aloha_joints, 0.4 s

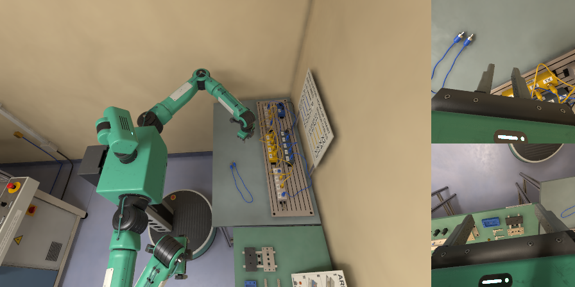R joints 97 91 -62 139 118 -112 54, 298 -386 373, 0 0 -100, 0 100 0, 110. L joints 95 50 -103 102 91 -84 11, 577 279 173, -4 5 -100, 66 75 1, 32. Torso joints 713. Base. Camera 527 -484 1298, -10 55 -83, 99 0 -12
[1.656, 0.874, -1.792, 1.785, 1.595, -1.469, 0.187, 0.29, 1.694, 1.584, -1.080, 2.430, 2.059, -1.954, 0.943, 1.00, 0.713, 0.000, 0.000, 0.000]

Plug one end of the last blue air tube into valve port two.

[1.667, 0.721, -1.857, 1.772, 1.628, -1.640, 0.115, 0.29, 1.697, 1.583, -1.076, 2.428, 2.063, -1.957, 0.945, 1.00, 0.711, 0.000, 0.000, 0.000]
